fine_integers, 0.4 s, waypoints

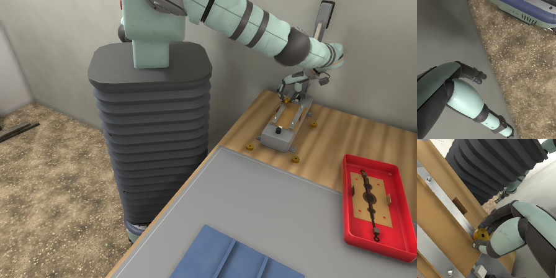R 452 -98 841, 0 0 -100, -86 51 0, 17, tips 14 25 104, 20 55 105, 5 55 105. L -102 383 500, -68 30 -67, -70 0 71, 81, tips 13 10 103, 18 -89 104, 3 -89 105. Base. Camera -2 -906 1366, 15 75 -64, 98 -17 3
45220,-9755,84066,15579,-27244,-33,1656,1355,2537,10390,1990,5455,10500,465,5450,10456,-10206,38325,49995,17147,-19431,-10525,8060,1272,1028,10333,1780,-8899,10427,344,-8949,10526,0,0,0

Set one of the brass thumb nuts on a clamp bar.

45023,-9721,84066,8494,-30238,101,143,1467,4313,9801,1831,4457,10184,464,4592,10153,-10265,38311,49993,17153,-19434,-10522,8060,1268,1027,10333,1784,-8897,10428,344,-8946,10526,14,3,2
